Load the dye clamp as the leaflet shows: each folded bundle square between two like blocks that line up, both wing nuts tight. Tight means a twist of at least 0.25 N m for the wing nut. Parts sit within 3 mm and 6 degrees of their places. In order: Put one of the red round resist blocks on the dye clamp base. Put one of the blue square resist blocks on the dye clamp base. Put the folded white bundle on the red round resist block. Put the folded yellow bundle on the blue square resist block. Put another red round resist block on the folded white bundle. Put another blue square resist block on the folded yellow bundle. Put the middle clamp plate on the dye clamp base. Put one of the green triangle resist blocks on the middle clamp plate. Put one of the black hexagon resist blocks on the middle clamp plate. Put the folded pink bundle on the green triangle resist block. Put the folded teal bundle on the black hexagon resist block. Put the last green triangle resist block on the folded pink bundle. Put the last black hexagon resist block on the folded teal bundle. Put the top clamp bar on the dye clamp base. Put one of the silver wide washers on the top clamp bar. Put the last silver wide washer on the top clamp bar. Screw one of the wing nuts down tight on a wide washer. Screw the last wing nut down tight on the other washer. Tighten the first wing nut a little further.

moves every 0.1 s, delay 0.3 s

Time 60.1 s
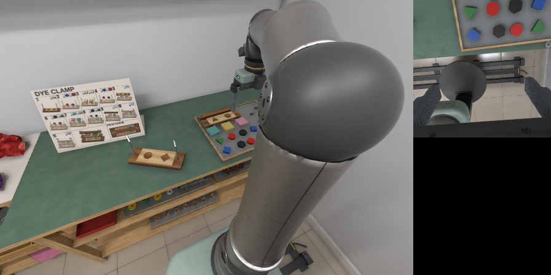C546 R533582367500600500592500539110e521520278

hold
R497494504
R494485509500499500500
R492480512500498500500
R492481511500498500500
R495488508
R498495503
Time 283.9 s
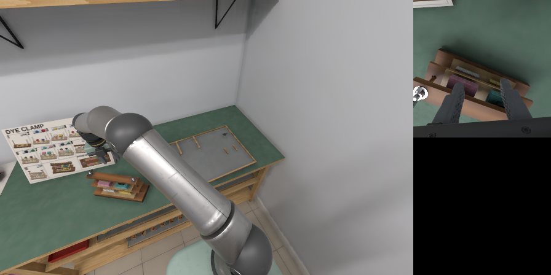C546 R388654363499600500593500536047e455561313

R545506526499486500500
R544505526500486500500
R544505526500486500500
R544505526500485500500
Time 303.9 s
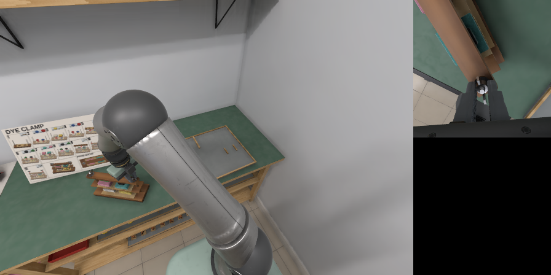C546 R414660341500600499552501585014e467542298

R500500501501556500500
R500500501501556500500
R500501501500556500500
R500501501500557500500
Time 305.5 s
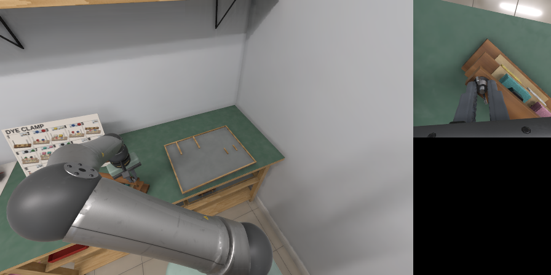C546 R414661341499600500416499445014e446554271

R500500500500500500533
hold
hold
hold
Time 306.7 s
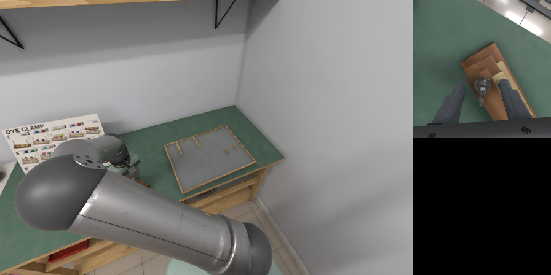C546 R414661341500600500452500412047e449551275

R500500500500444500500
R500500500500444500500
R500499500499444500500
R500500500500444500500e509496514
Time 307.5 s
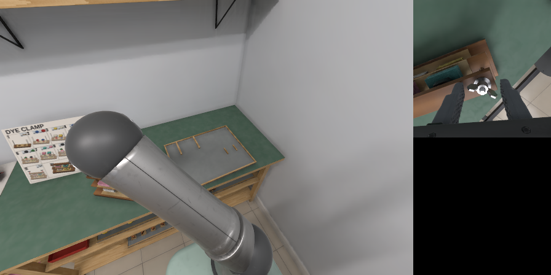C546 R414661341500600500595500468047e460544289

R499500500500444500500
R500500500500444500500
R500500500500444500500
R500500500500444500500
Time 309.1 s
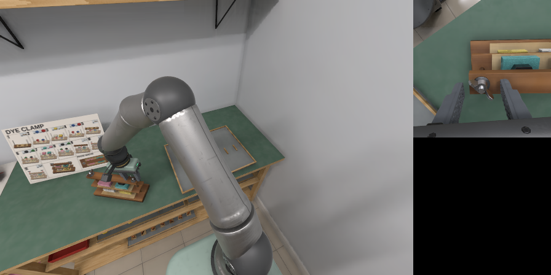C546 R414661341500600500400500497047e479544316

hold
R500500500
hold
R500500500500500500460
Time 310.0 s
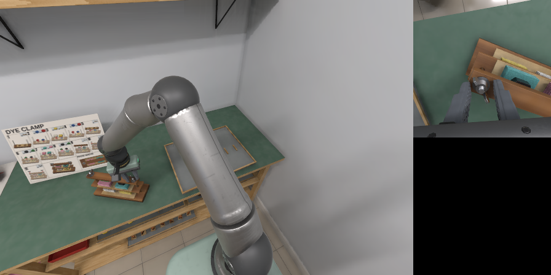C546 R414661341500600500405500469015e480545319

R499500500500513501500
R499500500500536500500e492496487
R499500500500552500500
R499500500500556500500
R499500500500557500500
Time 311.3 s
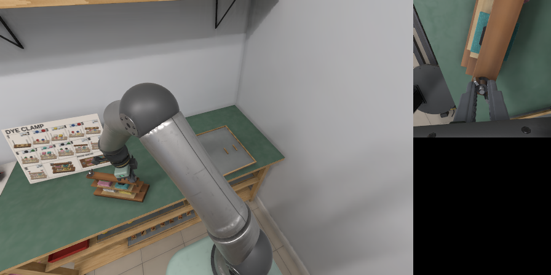C546 R414661341500600499479501598014e471542305

R499500501500557500500
R499500501500557500500
R499500501501557500500
R499500501501557500500
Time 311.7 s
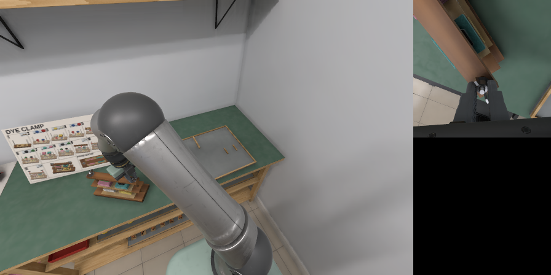C546 R414661341500600500569500572014e465542298

R499500501501557500500
R499500501500557500500
R499500501500557500500
R500500501501557500500e486508481
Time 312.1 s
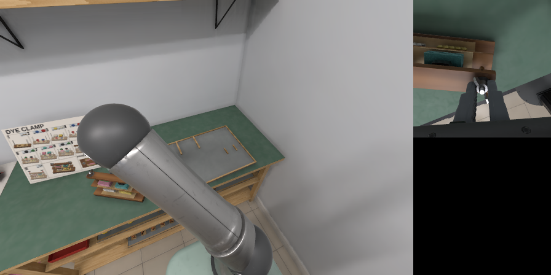C546 R414661341500600499600500493014e461543291

R500500501501557500500
R500500501500557500500
R500500501500557500500
R500500501500556499500
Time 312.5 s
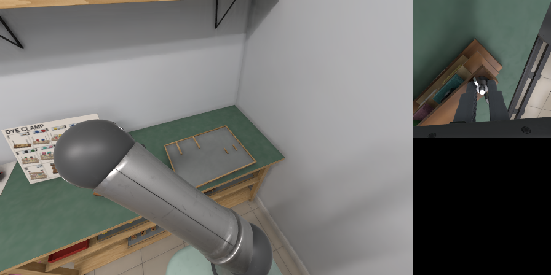C546 R414661341500600499559500419014e456546284

R500500501500556499500
R500500500501556500500
R500500500501556500500
R500500500500544499500e488513486
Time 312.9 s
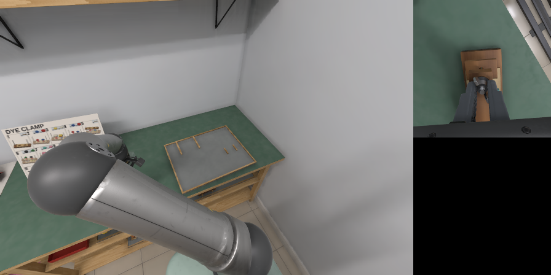C546 R414661341500600499475499403014e450550277

R500500500500520499500
hold
R500500500500500500500
hold
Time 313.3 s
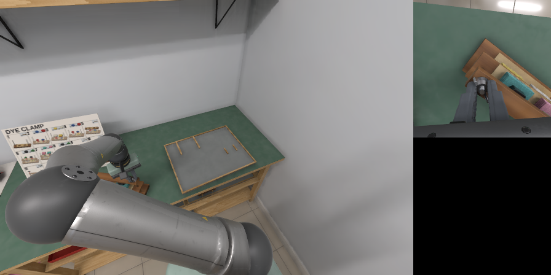C546 R414661341500600499414500450014e445555271

R500500500500500500533
hold
hold
hold
R500500500500487500500
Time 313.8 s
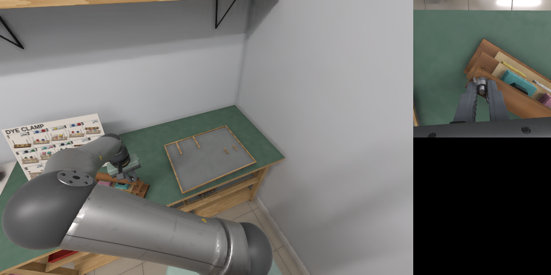C546 R414661341500600500412500453015e445556270

R500500500500464500500
R500500500500449500500
R500500500500444500500
R500500500500443501500
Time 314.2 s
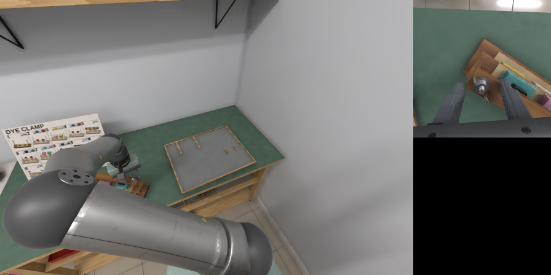C546 R414661341500600500416500446046e445555271

R500500500500444501500
R500500500500444500500
R500500500500444500500e510493514
R500499500500444500500
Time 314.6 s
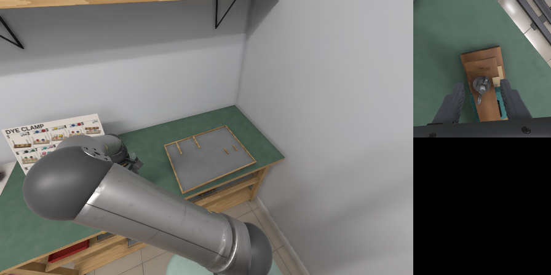C546 R414661341500600500483500401046e451549278

R500500499500444500500
R500500500499444500500
R501500500499444500500
R500499500500444500500
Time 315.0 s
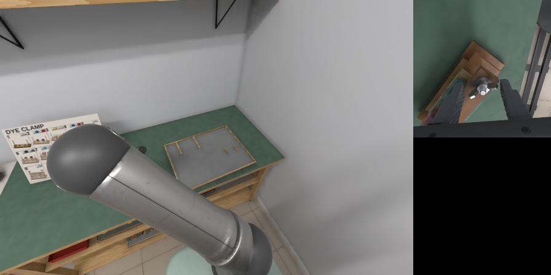C546 R414661341500600500565500424046e456546284

R500500500500444500500
R500500500500443500500
R500500500500444500500
R500500500500444500500
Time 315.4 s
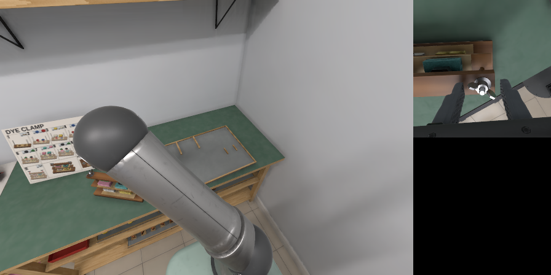C546 R414661341500600500600500500046e461543292

R500500500500444500500
R501500500500444500500e509499512
R501500500500444500500
R500500500500444500500
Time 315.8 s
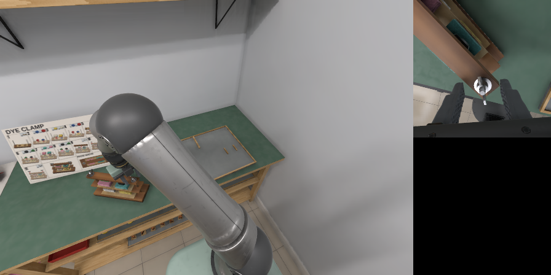C546 R414661341500600500572500570046e466542299

R500500500499444500500
R500500500499444500500
R500500500500444500500
R500500500500444500500
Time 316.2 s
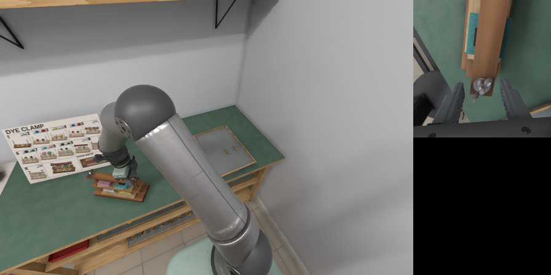C546 R414661341500600500482500598046e471542305

R500500500500444500500
R500500500500444501500
R500500500500444501500e510504514
R500501500500457500500
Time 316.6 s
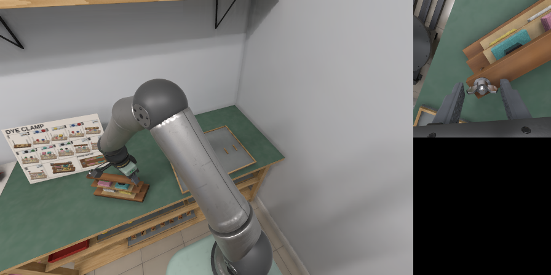C546 R414661341501600500413501549046e476543312

R500500500500480500500
hold
R500500500500500500500
hold
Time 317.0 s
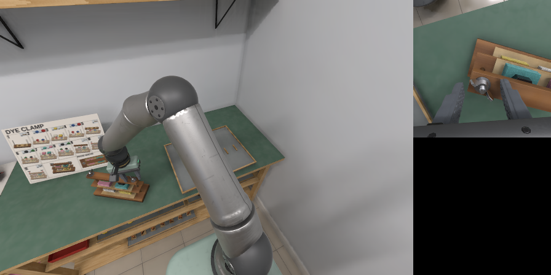C546 R414661341500600500404500473046e480545318

hold
R500500500500500500460
R500500500500500500460
R500500500500500500462
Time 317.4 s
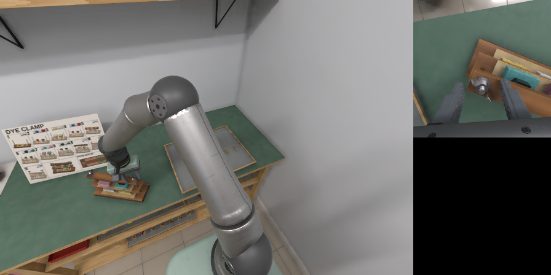C546 R414661341500600500405500469046e480545318

hold
R500500500500504500500
R500500500500523500500
R500500500500543500500
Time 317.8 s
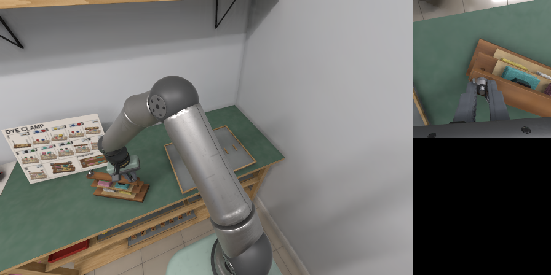C546 R414661341500600500405500469014e480545318

R500500500500551500500
R500500500500553500500
R500500500500553500500
R500500500500553500500
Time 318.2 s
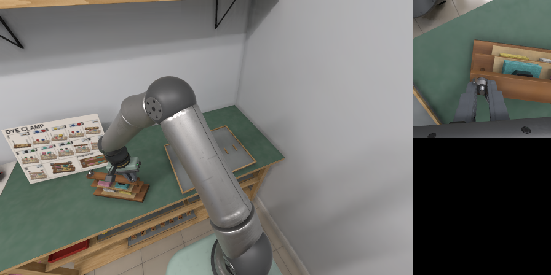C546 R414661341500600500400500503014e478544316

R500500500500553500500
R500500500500553499500
R500500500500553499500e488499483
R500500500500553500500
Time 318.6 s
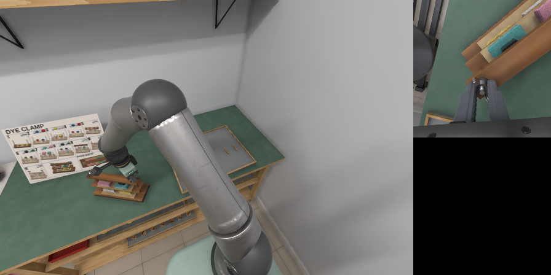C546 R414661341500600500434500575014e474542309

R500500500500553500500
R500500500500553500500
R500500500500553500500
R500500500500553499500
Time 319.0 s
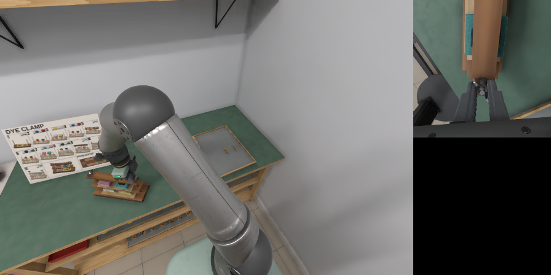C546 R414661341500600500510500599013e469542303

R500500500500553499500
R500500501500553500500
R500500501500553500500
R500500501500552499500e487504483
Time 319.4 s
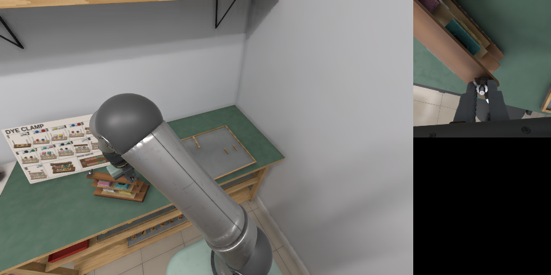C546 R414661341500600500580500560014e465542297

R500500501500553499500
R500500500501553499500
R500500501501553499500
R501500501500553500500
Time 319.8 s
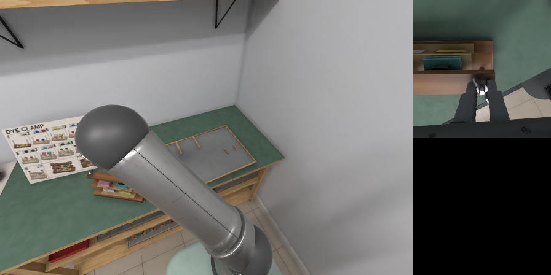C546 R414661341500600499599500483014e460544290

R501500501500553500500
R501500500501553499500
R501500500501553499500
R501500500500553499500
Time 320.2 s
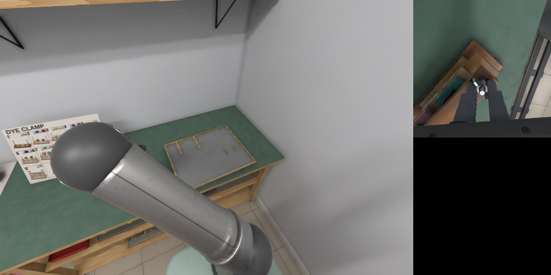C546 R414661341500600499563500422013e455546284

R501500500500553500500e487513483
R501500500500549500500
R500500500500530499500
hold
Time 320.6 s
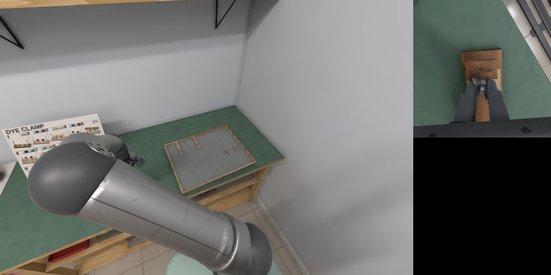C546 R414661341500600500476500403013e450550277

hold
hold
R501500500500500500533
hold
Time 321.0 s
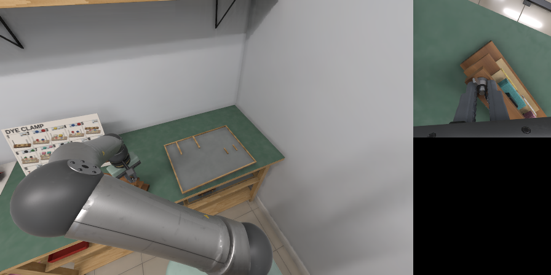C546 R414661341500600500434499425013e447553273

hold
hold
R499500500500491500500
R500500500500469500500
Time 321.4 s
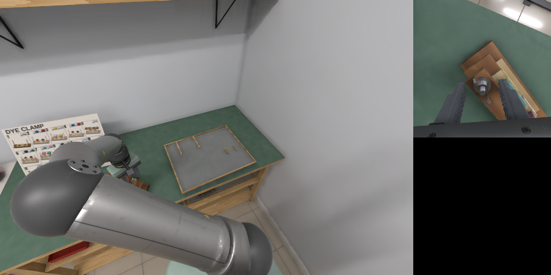C546 R414661341500600500434499425046e447553273

R500500500500451500500
R500500500500444500500
R500500500500443500500
R500500500500444500500
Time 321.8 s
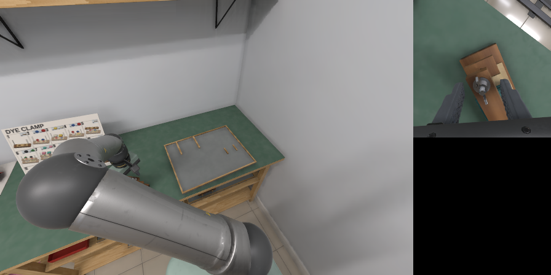C546 R414661341500600500462500408046e448552275

R500500500500444501500
R500500500500444501500
R500499500500444500500
R500500500500444500500e509495513
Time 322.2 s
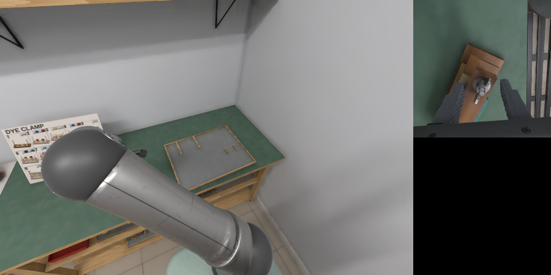C546 R414661341500600500546500411046e454547282

R500500501500444500500
R500500500500444500500
R500500500500444500500
R500500500500444500500
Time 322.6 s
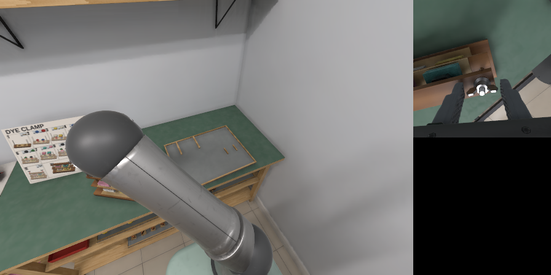C546 R414661341500600500598500478046e459544289

R500500500500444500500
R500500500500443500500
R500500500500444500500
R500500500500444500500
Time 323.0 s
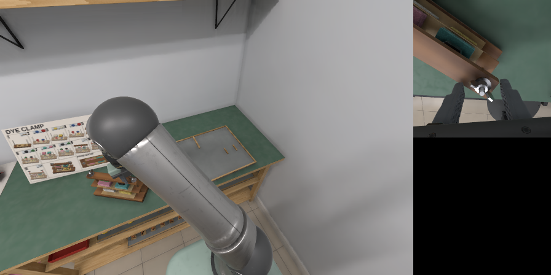C546 R414661341500600500586500552046e464542296

R500500500500444500500
R500500500500444500500
R500500500500444500500e508501513
R500500500500444500500
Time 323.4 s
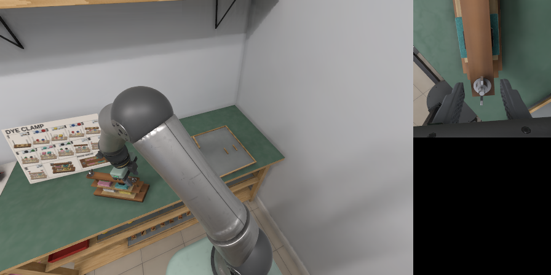C546 R414661341500600500515500599046e469542303

R500500500500444500500
R501500500500444500500
R501500500500444500500
R500500500500444500500
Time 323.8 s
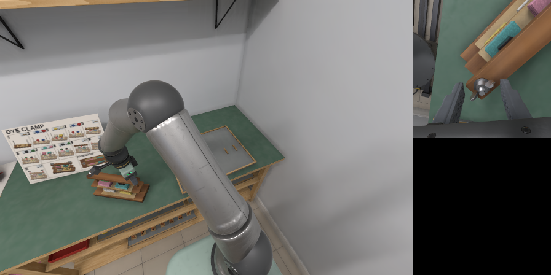C546 R414661341500600500426500567046e474543309

R499500500500444500500
R500500500500444500500
R500500500500453500500
R500501500499475500500
